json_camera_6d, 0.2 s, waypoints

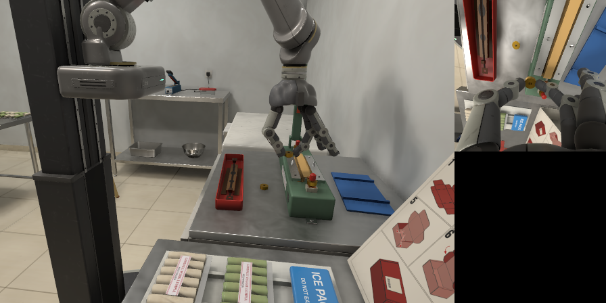R 160 -8 728, 1 95 32, 100 -3 7, 19, tips 0 -22 176, 30 99 175, 0 20 178, -30 107 171. Base. Camera 366, 3 -95 -32
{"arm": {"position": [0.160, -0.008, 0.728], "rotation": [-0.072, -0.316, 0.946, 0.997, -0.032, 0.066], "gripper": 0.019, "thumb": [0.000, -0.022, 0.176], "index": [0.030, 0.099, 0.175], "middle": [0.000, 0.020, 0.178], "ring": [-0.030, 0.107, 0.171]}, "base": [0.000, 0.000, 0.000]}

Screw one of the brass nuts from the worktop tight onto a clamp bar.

{"arm": {"position": [0.185, -0.014, 0.748], "rotation": [-0.511, -0.285, 0.811, 0.860, -0.185, 0.476], "gripper": 0.004, "thumb": [0.000, -0.016, 0.174], "index": [0.030, 0.099, 0.175], "middle": [0.000, 0.012, 0.175], "ring": [-0.030, 0.108, 0.171]}, "base": [0.000, 0.000, 0.000]}
